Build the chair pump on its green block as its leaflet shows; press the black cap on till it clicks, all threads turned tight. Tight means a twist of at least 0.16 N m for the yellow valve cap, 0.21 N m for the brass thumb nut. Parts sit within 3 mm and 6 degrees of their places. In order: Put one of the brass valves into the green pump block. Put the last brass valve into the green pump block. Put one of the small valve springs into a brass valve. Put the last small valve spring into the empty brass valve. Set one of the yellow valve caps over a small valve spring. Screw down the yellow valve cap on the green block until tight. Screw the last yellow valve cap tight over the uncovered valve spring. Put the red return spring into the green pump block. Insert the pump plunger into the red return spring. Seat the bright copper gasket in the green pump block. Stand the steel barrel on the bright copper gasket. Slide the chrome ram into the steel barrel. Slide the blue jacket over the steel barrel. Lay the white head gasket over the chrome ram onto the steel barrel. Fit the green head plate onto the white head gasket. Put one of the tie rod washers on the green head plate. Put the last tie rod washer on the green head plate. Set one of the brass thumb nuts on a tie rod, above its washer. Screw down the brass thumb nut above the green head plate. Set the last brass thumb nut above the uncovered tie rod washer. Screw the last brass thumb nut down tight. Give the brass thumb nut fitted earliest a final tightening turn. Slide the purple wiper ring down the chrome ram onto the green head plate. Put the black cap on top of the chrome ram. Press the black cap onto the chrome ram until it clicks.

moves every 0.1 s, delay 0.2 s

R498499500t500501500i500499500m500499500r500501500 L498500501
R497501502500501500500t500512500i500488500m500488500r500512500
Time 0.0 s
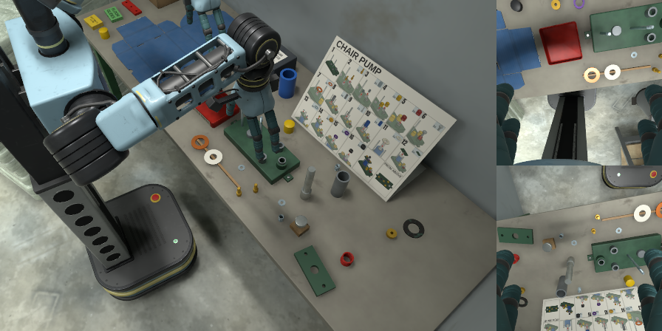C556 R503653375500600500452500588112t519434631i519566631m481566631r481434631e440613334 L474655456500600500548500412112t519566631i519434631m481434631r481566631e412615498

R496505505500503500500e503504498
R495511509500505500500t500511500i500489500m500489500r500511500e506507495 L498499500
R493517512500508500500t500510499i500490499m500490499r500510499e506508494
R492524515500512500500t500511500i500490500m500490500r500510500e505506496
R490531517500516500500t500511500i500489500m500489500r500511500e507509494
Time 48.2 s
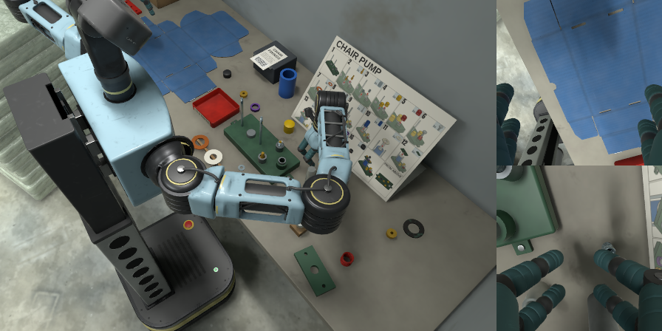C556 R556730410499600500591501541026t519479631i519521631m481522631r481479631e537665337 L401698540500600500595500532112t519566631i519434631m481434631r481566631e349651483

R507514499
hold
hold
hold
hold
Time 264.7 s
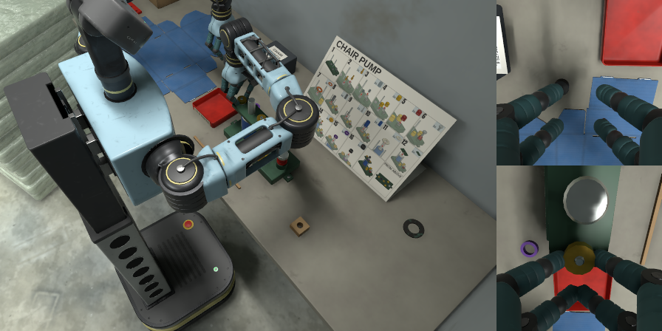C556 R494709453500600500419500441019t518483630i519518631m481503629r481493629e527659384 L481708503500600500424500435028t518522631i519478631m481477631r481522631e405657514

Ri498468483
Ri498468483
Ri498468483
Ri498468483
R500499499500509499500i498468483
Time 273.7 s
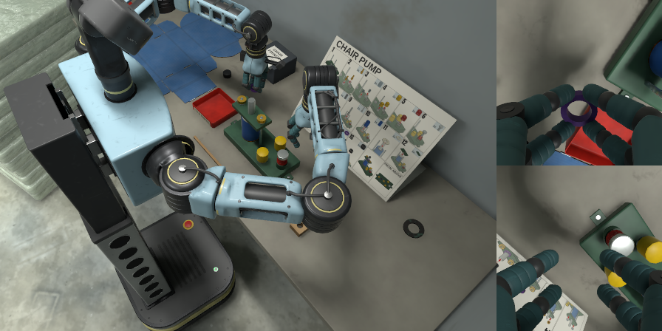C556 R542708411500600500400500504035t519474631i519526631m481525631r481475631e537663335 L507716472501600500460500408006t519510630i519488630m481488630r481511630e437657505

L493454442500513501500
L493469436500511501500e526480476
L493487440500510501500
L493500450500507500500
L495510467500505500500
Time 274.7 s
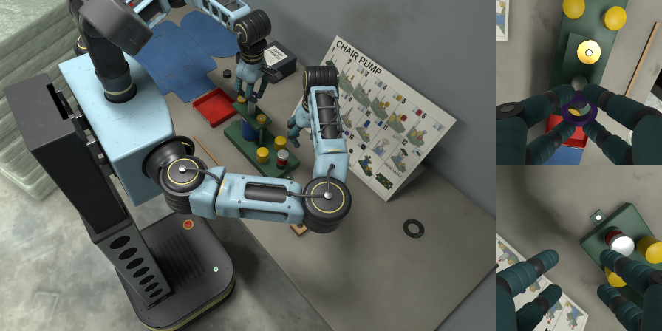C556 R542708411500600500400500504035t519474631i519526631m481525631r481475631e537663335 L503695440500600501438501421006t519510629i519488630m481489630r481511630e450646494

hold
hold
L499501500499500500500
L499502500
L499503500
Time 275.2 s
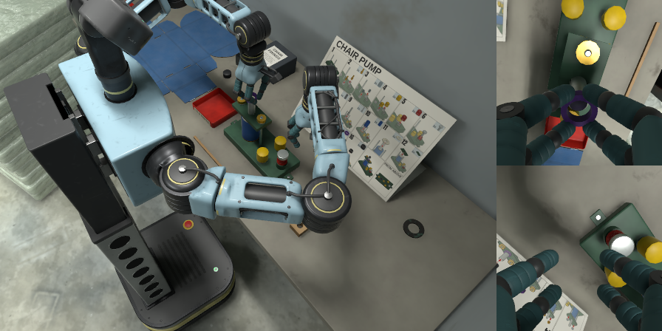C556 R542708411500600500400500504035t519474631i519526631m481525631r481475631e537663335 L503696440500600500438500421006t519510629i519488630m481489629r481511630e450646494

L499503500
L499503500
L499504500
L499509500
L499515500
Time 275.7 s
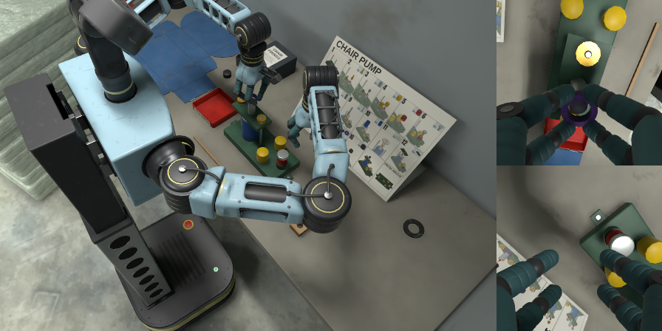C556 R542708411500600500400500504035t519474631i519526631m481525631r481475631e537663335 L503697440500600500438500421006t519510629i519488630m481489629r481511630e450647494

L498523500
L498528500
R499500500 L498527500
L499523500
L499514500m500508497
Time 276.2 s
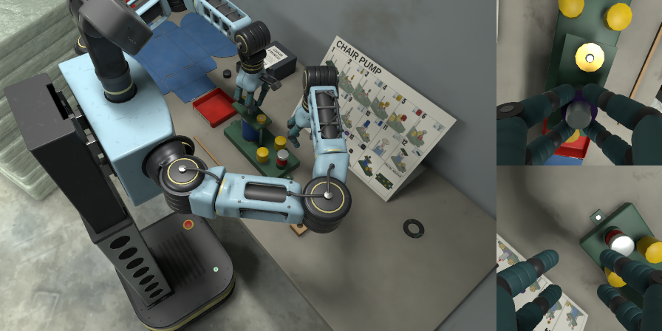C556 R542708411500600500400500504035t519474631i519526631m481525631r481475631e537663335 L503704440500600500438500421006t519510629i519488630m481489629r481511630e450650495

hold
hold
hold
L499500500t499496498i500508497m500506497r500491496
Lt500499499i500503499m500502499r500497499
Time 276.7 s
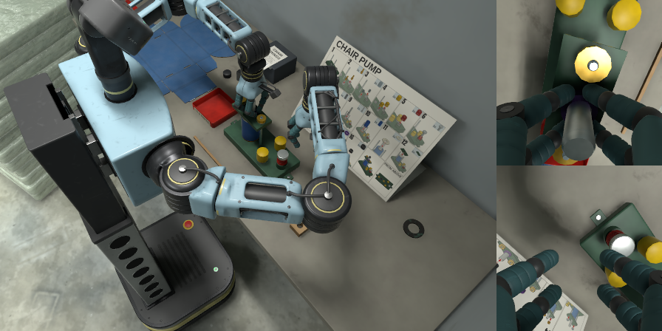C556 R542709411500600500400500504035t519474631i519526631m481525631r481475631e537663335 L503710440500600500438500421006t519510630i519488630m481489630r481511630e451653495

Lt500501500i500499500m500499500r500501500
Lt500503500i500497500m500497500r500504500
Lt500505500i500496499m500495500r500506500
Lt499509501i500493500m500491501r500510500
Lt499510501i500492500m500490501r500510500
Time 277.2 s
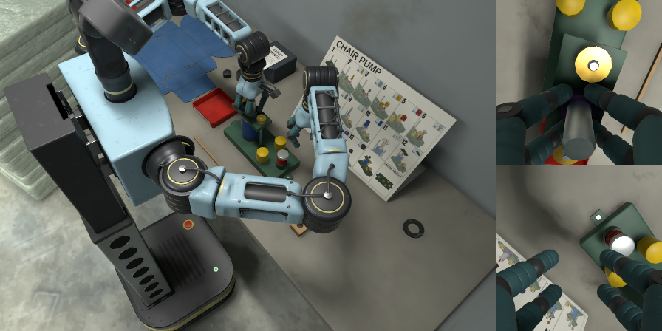C556 R542709411500600500400500504035t519474631i519526631m481525631r481475631e537663335 L504710440500600500438500421010t520512630i519486630m481487630r481512630e451653495

Lt499506501i500493501r500510501
L498498500t500502501i500498501m500494501r500506501
L498490500m500496501r500500501
L499479500t500501500i500499500r500499500
L499464500t500497499i500505499m500506499r500494499
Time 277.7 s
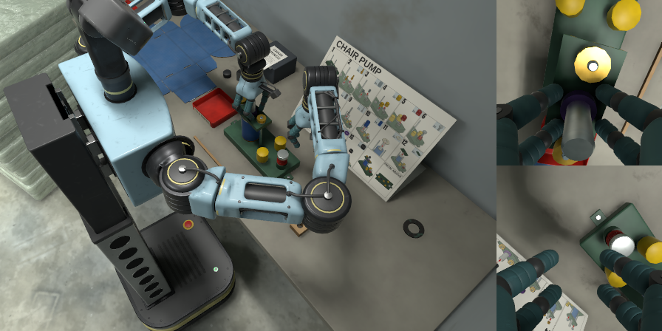C556 R542709411500600500400500504035t519474631i519526631m481525631r481475631e537663335 L503710440500600500438500421028t519522631i519478631m481478631r481524631e451653495

L498453501t500499500i500501500m500503500r500497500
L496452507500498500500t500497499i500505499m500505499r500495499
L493460517500496500500t500494499i500509498m500508498r500491498
L489479535500494500500t500500501i500499500m500500501r500501500e476491516
L484496551500492500500t500502501i500497501m500498501
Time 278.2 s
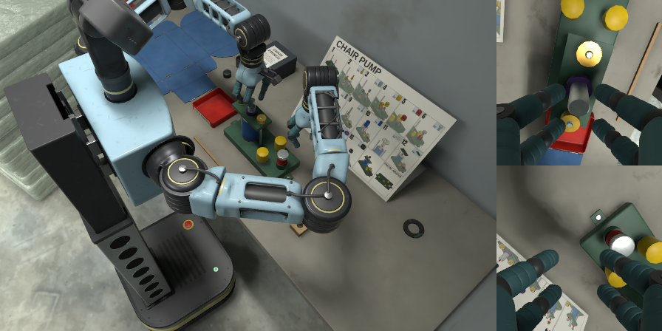C556 R542709411500600500400500504035t519474631i519526631m481525631r481475631e537663335 L503696440500600500439500421024t519520631i519480631m481479631r481520631e449647495

L481512563500490500500m500496501
L479521567500488501500
L479527568501487501500
L479530568501487501500
L479531567501487500500
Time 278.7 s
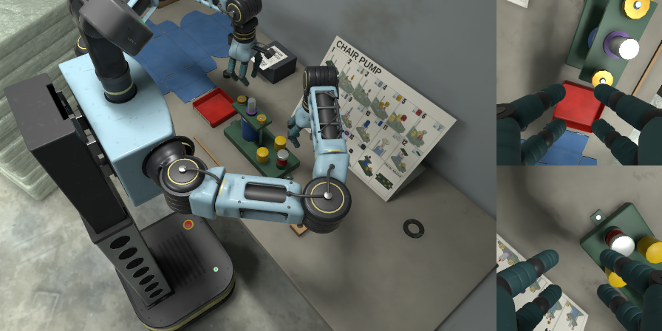C556 R542709411500600500400500504035t519474631i519526631m481525631r481475631e537663335 L498694460501600499448499414024t519521631i519480631m481480631r481520631e435648504

L479532567501486500500
L479532567501486500500
L479533567501486500500e465512507
Re500497500 L480535565501487500500
L481538563501487500500
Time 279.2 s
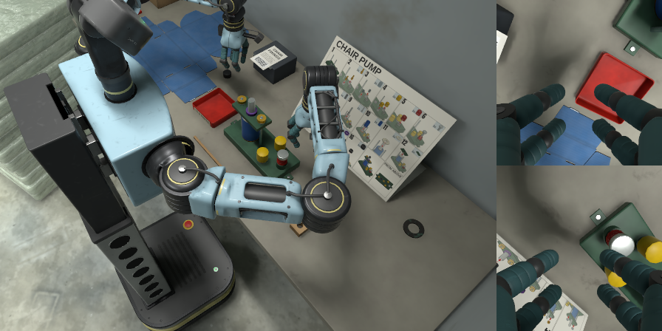C556 R542709411500600500400500504035t519474631i519526631m481525631r481475631e537663335 L490707488500600499466499406025t519521631i519480631m481479631r481521631e417656512

L483544555501488500500
L486549546501489500500
L491549529501491500500
L495546515501494500500
L498537504501496500500
